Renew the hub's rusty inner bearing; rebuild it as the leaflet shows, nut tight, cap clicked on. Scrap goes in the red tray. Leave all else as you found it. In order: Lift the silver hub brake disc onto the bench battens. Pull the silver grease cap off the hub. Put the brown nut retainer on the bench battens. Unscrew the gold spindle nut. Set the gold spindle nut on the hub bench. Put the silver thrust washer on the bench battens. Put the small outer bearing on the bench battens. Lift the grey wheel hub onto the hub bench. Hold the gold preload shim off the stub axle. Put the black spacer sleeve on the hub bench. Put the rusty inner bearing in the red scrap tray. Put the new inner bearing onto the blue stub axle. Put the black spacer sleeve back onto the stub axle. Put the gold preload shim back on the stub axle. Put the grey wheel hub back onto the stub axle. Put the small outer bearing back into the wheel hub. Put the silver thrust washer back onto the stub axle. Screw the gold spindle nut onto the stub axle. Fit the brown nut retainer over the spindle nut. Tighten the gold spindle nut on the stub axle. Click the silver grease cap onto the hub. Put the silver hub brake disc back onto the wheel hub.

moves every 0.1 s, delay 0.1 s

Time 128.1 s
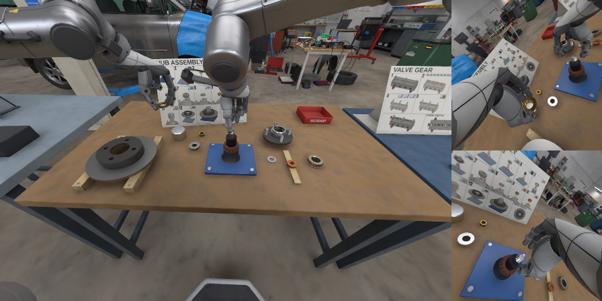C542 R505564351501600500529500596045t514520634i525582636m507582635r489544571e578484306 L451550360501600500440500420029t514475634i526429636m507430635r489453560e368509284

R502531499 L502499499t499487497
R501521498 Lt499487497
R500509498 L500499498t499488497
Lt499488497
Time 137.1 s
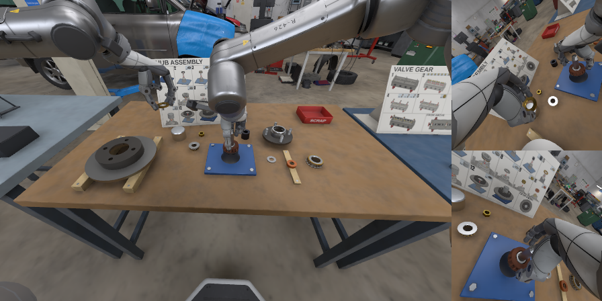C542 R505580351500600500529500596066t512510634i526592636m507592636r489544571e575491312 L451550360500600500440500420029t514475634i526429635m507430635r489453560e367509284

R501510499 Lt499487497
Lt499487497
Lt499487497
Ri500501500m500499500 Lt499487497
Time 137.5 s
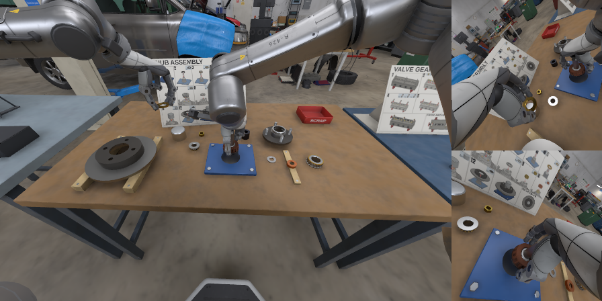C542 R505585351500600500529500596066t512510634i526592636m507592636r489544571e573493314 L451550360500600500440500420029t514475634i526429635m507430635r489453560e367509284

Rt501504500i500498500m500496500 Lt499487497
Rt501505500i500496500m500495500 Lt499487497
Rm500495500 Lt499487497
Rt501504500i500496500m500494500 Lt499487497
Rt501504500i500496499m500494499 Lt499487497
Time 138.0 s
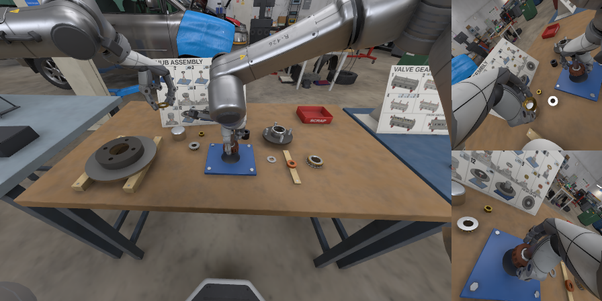C542 R505584351500600500529500596058t513514634i526589636m507587636r489544571e573493314 L451550360500600500440500420029t514475634i526429635m507430635r489453560e367509284

Rt500499500i500495500m500494500 Lt499487498m500504499
Ri500495500m500499500 Lt499487498
Ri500495500 Lt499487497
Ri500494500 Lt499487497
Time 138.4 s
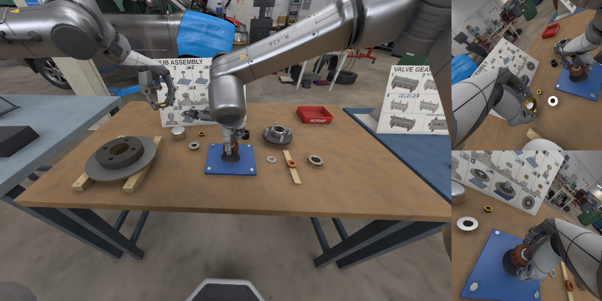C542 R505584351500600500529500596054t512513634i526584636m507583636r489544571e573493314 L451550360500600500440500420029t514475635i526429635m507430636r489453560e367509284

Rt501508499i499496499m500495498r500500499 Lt499487497
Rt501520497i499492498m500489497r500500497 Lt499488497
Rt502529495i498487497m499485496 Lt499488497
Rt502529494i499486497m499485496r500500497 Lt499488497
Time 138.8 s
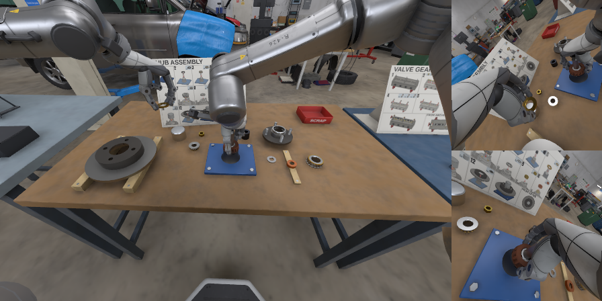C542 R505585351500600500529500596051t513515634i526582635m507583635r489544570e573493314 L451550360500600500440500420029t514474634i526429635m507429636r489453560e367509284

Rt502529494i498485497m499484496r500500497 Lt499488497
Rt502529494r500500497 Lt499488497
Rt502529494i498485497r500500497 Lt499488497
Rt502529494r500501497 Lt499488497
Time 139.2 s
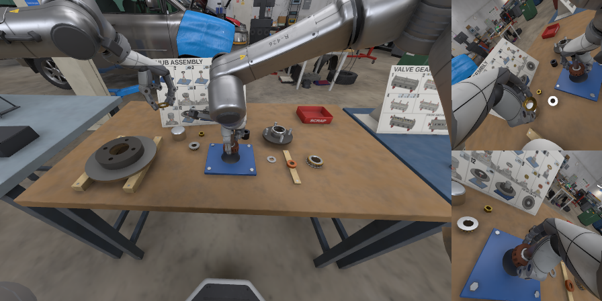C542 R505585351500600500529500596050t513516634i526581635m506582635r489544566e573493314 L451550360500600500440500420029t514475634i526429635m507429636r489453560e367509284

R501491499t502529494r500501497 Lt499488497
R501479499t501529494r500501497 Lt499488498
R501467499t501529494 Lt499488498
R501463498t501530494r500501498 Lt499488498
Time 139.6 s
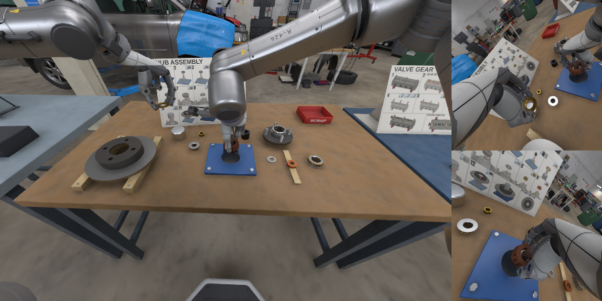C542 R505581351500600500529500596050t513515634i526581635m506582635r489545562e574492312 L451550360500600500440500420029t514475634i526429635m507429636r489453560e367509283

R501461499t501530494 Lt499487497
R501461500t501530494r500502499e505485487 Lt499487497
R508464505500501500500t501530494 Lt499487497
R521468513500502500500t501530494 Lt499488497
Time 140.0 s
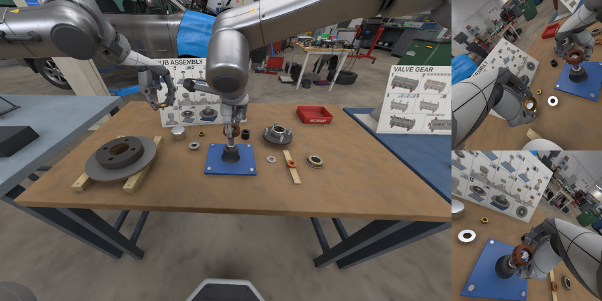C542 R505567351500600500529500596050t513515634i526581635m506582635r489546561e577486307 L451550360500600500440500420029t514475634i526429635m507430636r489453560e367509284

R536479523500504500500t501530494 Lt499488498i499507499
R548490532500506500500t501530494 Lt499488498
R554498536500507500500t500530494m501485496 Lt499488497
R555499537501507500500t500530494 Lt499488497
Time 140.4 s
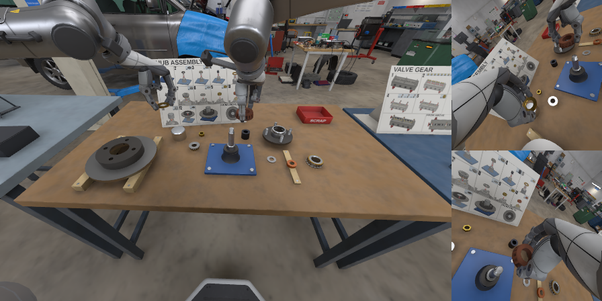C542 R518556360500600500534500594050t513515634i526581635m506582635r489547560e588486304 L451550360500600500440500420029t514475634i526429636m507429636r489453560e367509284

R554499536501506500500t500530494e525512496 Lt499488497i499507498
R554498535501506500500t500530494e522512497 Lt499488498
R555499535501507500500t500530494e519513499 Lt499488498
R555499536501507500500t500530494 Lt499488498
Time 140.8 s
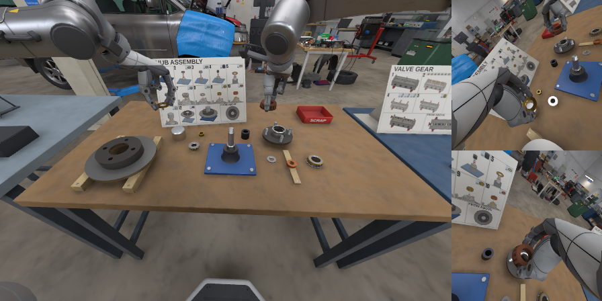C542 R540556376500600499542501591050t513515634i526581635m507582636r489547560e599491302 L451550360500600500440500420029t514474634i526429636m507429636r489453560e367509283

R555499537500507500500t500530494 Lt499487497
R554499536501507500500t500530494 Lt499487497
R554499536501507499500t500530494 Lt499488497
R553498536501506499500t500530494 Lt499488497m499505498
